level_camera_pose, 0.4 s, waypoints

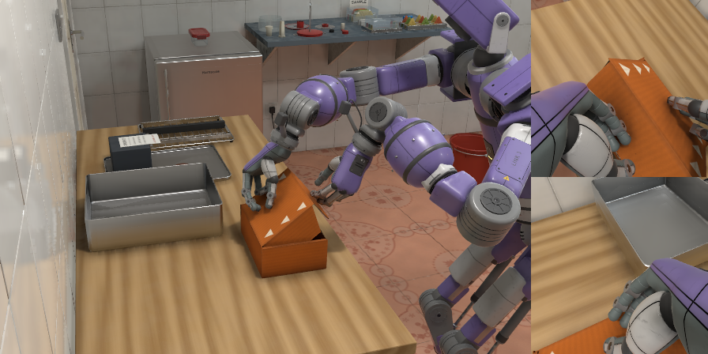R -10 635 1208, 7 81 -59, -85 36 39, 19, tips 15 30 124, 23 63 125, 6 64 125, -10 40 66. L 116 610 1235, -54 65 54, 15 -56 82, 17, tips 15 -31 124, 23 -62 125, 6 -63 125, -10 -40 66. Base. Camera 752, 0 43 90, 100 0 0
R498659552507581441415536539019t500500500i500500500m500500500r500500500 L529653559446565554515444582017t500500500i500500500m500500500r500500500 B500500500

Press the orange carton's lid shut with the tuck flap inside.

Rm500499501 L526657558441567545517456588018i501498501r500501500
